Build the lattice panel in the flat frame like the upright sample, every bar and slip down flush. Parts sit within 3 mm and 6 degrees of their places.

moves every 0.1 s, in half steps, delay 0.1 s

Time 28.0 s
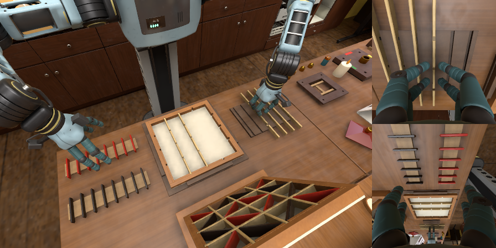C555 R436612311527595512459500591112t519434631i519566631m481566631r481434631e372556363 L576643367500600500409500459015t519515631i519484631m481484631r481516631e595558435

hold
hold
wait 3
L500512502
L500526502
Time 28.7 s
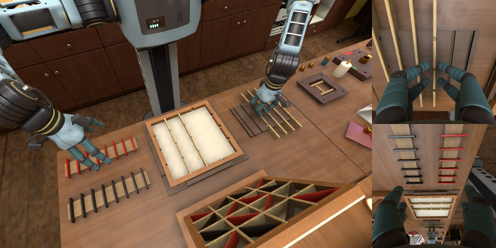C555 R436612311527595512459500591112t519434631i519566631m481566631r481434631e372556363 L577644367501600500409500459015t519515631i519484631m481484631r481516631e595558435

L500530502
L498526500
hold
L500506502
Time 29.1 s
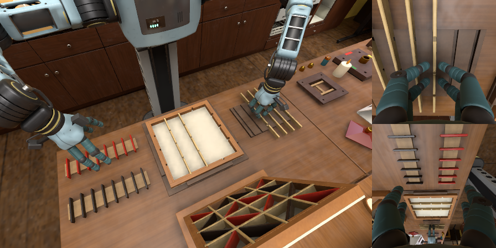C555 R436612311527595512459500591112t519434631i519566631m481566631r481434631e372556363 L577648367500600500409500459015t519515631i519484631m481484631r481516631e595560434

hold
hold
hold
Lt500496500i500504500m500506499r500495500
hold
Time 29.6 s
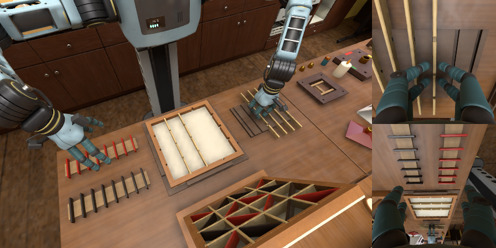C555 R436612311527595512459500591112t519434631i519566631m481566631r481434631e372556363 L577649367501600500409500459014t519515631i519484631m481484631r481516631e595560434

Li500504500m500505500r500495500
Lt500496500i500504500m500504500r500495500
Lt500496500i500504500m500504500r500495500
Li500504500m500505500r500495500
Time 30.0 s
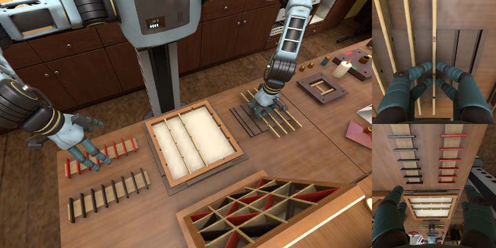C555 R436612311527595512459500591112t519434631i519566631m481566631r481434631e372556363 L577649367501600500409500459005t519510631i519489631m481490631r481510631e595560434

Lt500501500i500501500m500501499r500498499
Lt500490495i500516492m500517491r500483491
Lt500480489i500530481m500531480r500469480
Lt500474483i500538471m500538470r500461469
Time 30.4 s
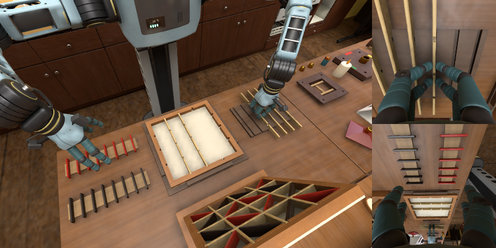C555 R436612311527595512459500591112t519434631i519566631m481566631r481434631e372556363 L577649367500600500409500459002t519509631i519491631m481491631r481509631e595560434

L498496502t500475484i500536472
L498482502
L498464502
L489446498
